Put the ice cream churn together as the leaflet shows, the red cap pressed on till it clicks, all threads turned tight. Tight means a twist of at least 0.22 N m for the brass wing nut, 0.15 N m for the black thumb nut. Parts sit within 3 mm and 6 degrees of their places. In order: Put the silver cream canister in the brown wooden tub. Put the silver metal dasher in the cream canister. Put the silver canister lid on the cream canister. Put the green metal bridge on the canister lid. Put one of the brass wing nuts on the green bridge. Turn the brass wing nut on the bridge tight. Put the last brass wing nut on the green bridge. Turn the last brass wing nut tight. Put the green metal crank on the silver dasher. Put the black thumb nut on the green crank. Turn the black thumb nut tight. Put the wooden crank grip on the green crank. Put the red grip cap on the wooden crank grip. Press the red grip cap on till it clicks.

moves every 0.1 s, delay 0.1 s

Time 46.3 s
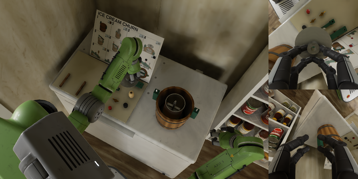C565 R591774326491589544402500479022t518481647i518519647m482519647r482481647e536749262 L498785403499600501459499591025t519520646i518480646m482494645r482504646e454741342

L541476472499509500500
L542477472500509499500
L542478472500509499500
L542480471499508500500
L542481471500507500500
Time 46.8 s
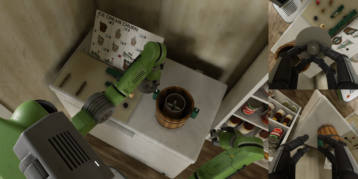C565 R591774326491589544402500479022t518481647i518519647m482519647r482481647e536749262 L519774389499600500472500596025t519520646i518480646m482494645r482504646e463734340

Re501501501 L543483470500506499500e526482494
L543486470500506499500
L543492470499505499500
L541499472500503499500
L531508478
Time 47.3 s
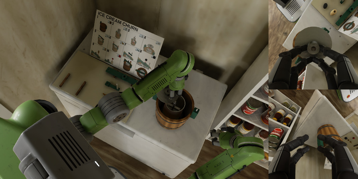C565 R591774326491589544402500479022t518481647i518519647m482519647r482481647e536750262 L545768372499600500483500599025t519520646i518480646m482494645r482504646e481726336

L520515485
L508512493
hold
hold
hold
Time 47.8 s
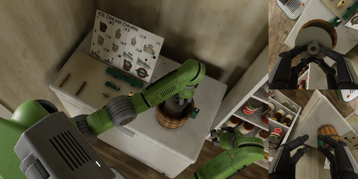C565 R591774326491589544402500479022t518481647i518519647m482519647r482481647e536750262 L551772369500600500483500599025t519520646i518480646m482494645r482504646e484728334

hold
hold
L498499500
L497499500
hold
